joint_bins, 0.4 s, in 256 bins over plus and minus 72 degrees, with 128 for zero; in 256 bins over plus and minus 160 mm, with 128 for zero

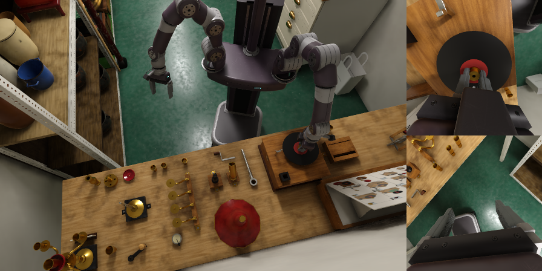R joints 62 0 28 121 51 32 85, 287 -422 232, 43 5 -90, -15 -98 -13, 94. L joints 21 22 25 98 -1 35 -115, 419 329 169, 0 1 -100, -100 8 0, 24. Torso joints 722. Base. Camera 919 -3 1289, -38 -13 -92, -22 97 -5

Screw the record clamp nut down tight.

128 128 128 128 128 128 128 255 128 128 128 128 128 128 51 50 128 128 128 128
